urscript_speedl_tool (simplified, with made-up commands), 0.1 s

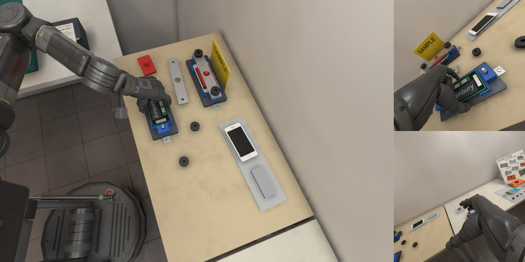R -126 361 -249, 35 60 72, 92 -7 -39, 96, tips 15 -12 123, 21 106 124, 4 106 125, -13 107 122, -28 104 102. L -116 642 340, 0 100 0, -94 0 -34, 47, tips 15 -4 125, 15 -89 126, 6 -43 71, -10 -41 62, -22 -40 56. Camera 1525, 3 93 37, 100 -3 0

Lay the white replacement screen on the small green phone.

right: speedl(in_tool([0.000, 0.000, 0.000, 0.00, 0.00, 0.00]), a=5)
right: rq_move(0)
right: set_thumb([0.000, 0.000, 0.000])
right: set_index([0.000, 0.000, 0.000])
right: set_middle([0.000, 0.000, 0.000])
right: set_ring([0.000, 0.000, 0.000])
right: set_little([0.000, 0.000, 0.000])
left: speedl(in_tool([0.000, 0.000, -0.080, 0.00, 0.00, 0.00]), a=5)
left: rq_move(130)
left: set_thumb([0.000, 0.000, 0.000])
left: set_index([0.000, 0.000, 0.000])
left: set_middle([0.000, -0.002, 0.016])
left: set_ring([0.001, -0.001, 0.018])
left: set_little([0.004, 0.005, 0.024])
